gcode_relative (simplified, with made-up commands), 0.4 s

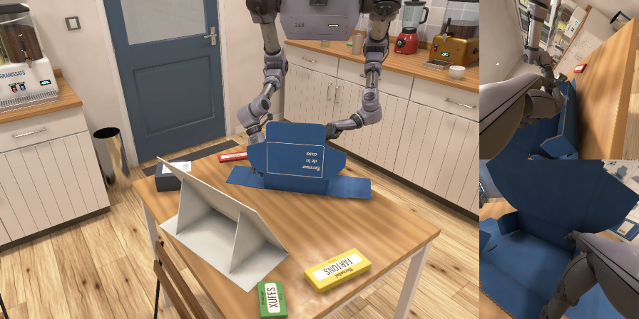R 241 -129 65, -18 45 -88, 98 18 -11, 96, tips 15 -37 107, 29 132 104, 5 134 105, -19 132 102, -45 125 81. L 117 79 105, 46 -33 -83, -11 90 -42, 0, tips 33 -78 94, 26 -110 121, 5 -41 64, -11 -38 59, -27 -36 55. Base. Camera 1444 124 810, -82 -27 -51, -29 96 -4

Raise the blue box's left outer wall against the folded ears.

T1 G91 G1 X0.0 Y0.7 Z-0.5 A-2.2 B-0.6 C-0.1 S96.0
T2 G91 G1 X34.5 Y8.7 Z27.6 A3.1 B1.0 C-6.4 S0.0
